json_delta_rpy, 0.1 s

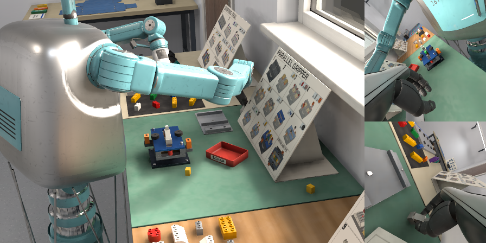R 700 -85 35, 37 -10 -93, 37 93 5, 6, tips 15 31 124, 16 60 126, 7 43 75. L 456 79 132, 0 1 -100, 34 94 1, 20, tips 15 -29 124, 24 -64 126, 6 -65 125. Base. Camera -529 -1265 773, 56 71 -42, 76 -64 -6

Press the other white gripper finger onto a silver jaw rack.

{"right": {"grip": 0.00, "thumb": {"thumb_x": 0.0, "thumb_y": 1.7, "thumb_z": -0.4}, "index": {"index_x": 0.4, "index_y": -2.3, "index_z": -1.2}}, "left": {"grip": 0.22}}
